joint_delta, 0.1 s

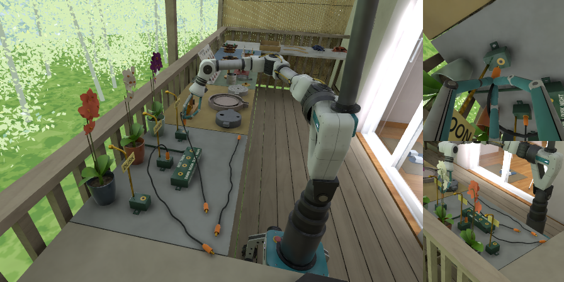R joints 113 65 -109 83 -78 62 68, 682 -352 138, 36 20 -91, -59 81 -6, 3, tips 0 -7 200, 6 3 197, -8 7 200. Torso joints 254. Base. Camera 318 805 757, 15 -83 -54, -98 -20 4

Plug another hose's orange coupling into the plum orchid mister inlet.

R486502500502499479503497t500509497i498499499m511492496 B500500500
